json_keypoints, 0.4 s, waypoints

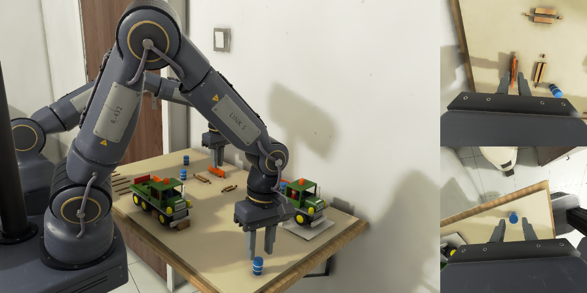R 344 -426 72, 0 0 -100, -97 26 0, 36. L 636 38 58, 0 0 -100, -100 1 0, 18. Base. Camera -162 -840 531, 64 69 -33, 74 -67 2
{"right": {"points": [344.1, -426.5, 192.3, 371.4, -433.2, 72.3, 317.5, -418.9, 72.3]}, "left": {"points": [635.9, 38.0, 177.6, 616.9, 37.7, 57.6, 654.6, 37.5, 57.6]}, "base": [0.0, 0.0, 0.000]}

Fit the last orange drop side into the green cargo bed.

{"right": {"points": [343.7, -426.6, 192.5, 370.9, -433.1, 72.5, 317.1, -418.8, 72.5]}, "left": {"points": [636.8, 40.2, 157.1, 618.0, 40.0, 37.1, 655.7, 40.3, 37.1]}, "base": [0.1, 0.1, 0.000]}
